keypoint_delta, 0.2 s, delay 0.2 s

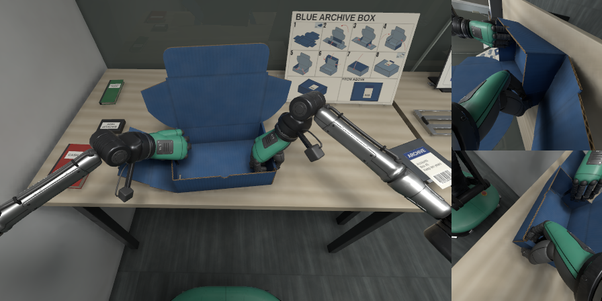R 129 503 327, 29 96 3, -95 30 -8, 6, tips 16 43 122, 21 64 123, 4 66 123, -13 65 121, -27 69 109. L -141 483 386, -9 73 67, -100 -9 -4, 0, tips 13 -36 123, 21 -51 126, 4 -50 124, -12 -49 121, -28 -49 110. Base. Head 0 45. Camera 1293, 0 78 62, 100 0 0

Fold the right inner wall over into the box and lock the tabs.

R500512501496500497508497498t504528485i499490498m500498500r500499500l500500500 L501486501490501498510503499t502506500i501489500m500492500r500494500l500492500 B500500500 E501500
